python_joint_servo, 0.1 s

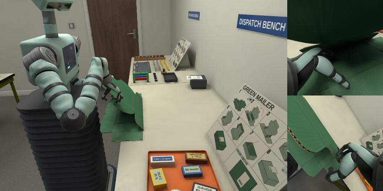R joints 33 45 -33 143 110 -149 122, 301 -163 155, -32 -6 -95, 93 16 -32, 28, tips 13 11 90, 13 66 91, 5 36 63. L joints -13 14 -19 124 45 -62 47, 332 89 19, 1 -65 -76, -100 -1 -1, 81, tips 13 11 103, 18 -89 104, 4 -90 105. Torso joints 299. Base. Camera 459 -1060 585, 1 91 -41, 100 -3 -5
right.servo_j([0.577, 0.780, -0.569, 2.498, 1.920, -2.602, 2.137])
right.gripper.move(0.028)
right.move_thumb(0.013, 0.011, 0.090)
right.move_index(0.013, 0.066, 0.091)
right.move_middle(0.005, 0.036, 0.063)
left.servo_j([-0.229, 0.251, -0.324, 2.159, 0.784, -1.090, 0.829])
left.gripper.move(0.081)
left.move_thumb(0.013, 0.011, 0.103)
left.move_index(0.018, -0.089, 0.104)
left.move_middle(0.004, -0.090, 0.105)
torso.move(0.299)
base.move(0.000, 0.000, 0.000)

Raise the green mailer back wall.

right.servo_j([0.493, 0.688, -0.529, 2.505, 2.045, -2.836, 2.269])
right.move_index(0.012, 0.067, 0.092)
left.servo_j([-0.208, 0.250, -0.327, 2.125, 0.808, -1.136, 0.858])
left.gripper.move(0.073)
left.move_thumb(0.013, 0.011, 0.104)
left.move_middle(-0.006, -0.080, 0.107)
